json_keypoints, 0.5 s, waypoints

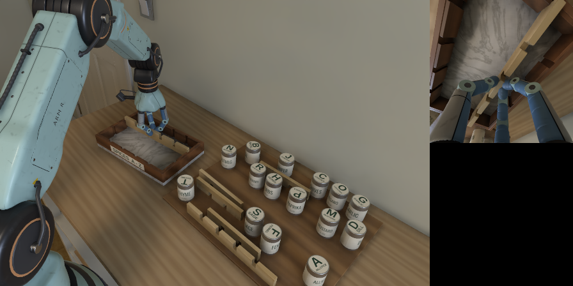R 470 341 57, -2 -2 -100, 98 19 -3, 4, tips 0 -13 146, 5 7 143, -5 7 143. Base. Camera 26 -410 678, 54 57 -62, 73 -69 1
{"arm": {"points": [473.1, 343.2, 177.3, 458.4, 338.9, 57.7, 482.1, 343.3, 57.0], "thumb": [0.0, -13.0, 145.8], "index": [4.7, 6.9, 142.7], "middle": [-5.5, 6.8, 142.8]}, "base": [0.0, 0.0, 0.000]}

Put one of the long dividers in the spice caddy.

{"arm": {"points": [473.2, 343.2, 167.3, 450.9, 337.5, 47.9, 489.8, 344.8, 46.9], "thumb": [0.0, 12.8, 129.0], "index": [-17.8, -10.3, 121.9], "middle": [17.2, -10.4, 122.0]}, "base": [0.3, -0.3, 0.000]}
